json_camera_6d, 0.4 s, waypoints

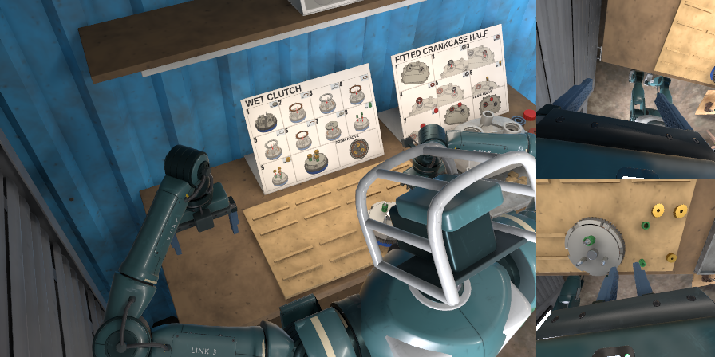R 397 53 1292, 6 68 73, 82 -45 36, 27. L -125 119 982, 6 68 73, 92 -32 22, 110. Base. Camera 1126, -6 -68 -73
{"right": {"position": [0.397, 0.053, 1.292], "rotation": [-0.570, -0.578, 0.584, 0.820, -0.450, 0.355], "gripper": 0.027}, "left": {"position": [-0.125, 0.119, 0.982], "rotation": [-0.386, -0.659, 0.645, 0.920, -0.324, 0.221], "gripper": 0.110}, "base": [0.000, 0.000, 0.000]}

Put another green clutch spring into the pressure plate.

{"right": {"position": [0.450, 0.089, 1.317], "rotation": [-0.673, -0.510, 0.536, 0.737, -0.522, 0.429], "gripper": 0.027}, "left": {"position": [-0.125, 0.119, 0.982], "rotation": [-0.387, -0.659, 0.645, 0.920, -0.323, 0.221], "gripper": 0.110}, "base": [0.000, 0.000, 0.000]}
